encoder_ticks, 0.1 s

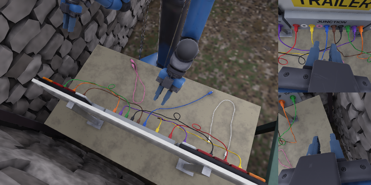R joints 20 0 145 14 -104 -12, 466 -301 385, 67 0 -74, 0 -100 0, 26. L joints 16 8 135 10 -102 -10, 524 300 385, 67 0 -75, 0 -100 0, 26. Torso joints 772. Base. Camera 743 393 1042, -27 -26 -93, -59 81 -5
2273,2048,3694,2202,866,1913,26,2227,2134,3584,2167,892,1937,26,772,0,0,2048

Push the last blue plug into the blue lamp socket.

2273,2048,3695,2202,865,1913,26,2237,2127,3588,2176,891,1945,26,772,0,0,2048
